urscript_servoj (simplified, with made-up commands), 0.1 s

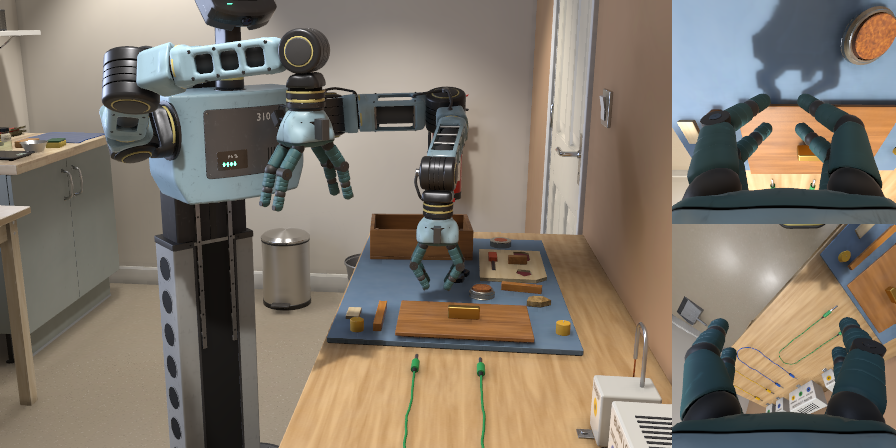R joints 119 23 -106 66 -64 97 131, 552 -141 1135, 0 0 -100, 0 100 0, 112, tips 19 -66 131, 19 66 131, -19 66 131, -19 -66 131. L joints 97 54 -112 107 -91 73 97, 456 235 889, 0 1 -100, 71 71 1, 27, tips 19 22 132, 19 -22 131, -19 -22 131, -19 21 131. Torso joints 700. Base. Camera 1532 -800 1393, -78 57 -25, 59 81 -1
right: servoj([2.0725, 0.4025, -1.8534, 1.1525, -1.1252, 1.6916, 2.2836])
right: rq_move(0)
right: set_thumb([0.019, -0.066, 0.131])
right: set_index([0.019, 0.066, 0.131])
right: set_middle([-0.019, 0.066, 0.131])
right: set_ring([-0.019, -0.066, 0.131])
left: servoj([1.6972, 0.9507, -1.9630, 1.8681, -1.5937, 1.2770, 1.6935])
left: rq_move(193)
left: set_thumb([0.019, 0.022, 0.132])
left: set_index([0.019, -0.022, 0.131])
left: set_middle([-0.019, -0.022, 0.131])
left: set_ring([-0.019, 0.021, 0.131])
set_torso([0.700])
set_base([0.000, 0.000, 0.0000])

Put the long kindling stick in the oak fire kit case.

right: servoj([2.0738, 0.4025, -1.8526, 1.1514, -1.1243, 1.6932, 2.2830])
left: servoj([1.6822, 0.7494, -1.9408, 1.8765, -1.5833, 1.2651, 1.9000])
left: rq_move(192)
left: set_thumb([0.019, 0.021, 0.132])
left: set_index([0.019, -0.022, 0.132])
left: set_middle([-0.019, -0.021, 0.131])
left: set_ring([-0.019, 0.022, 0.131])
set_torso([0.699])
set_base([0.000, 0.000, -0.0002])
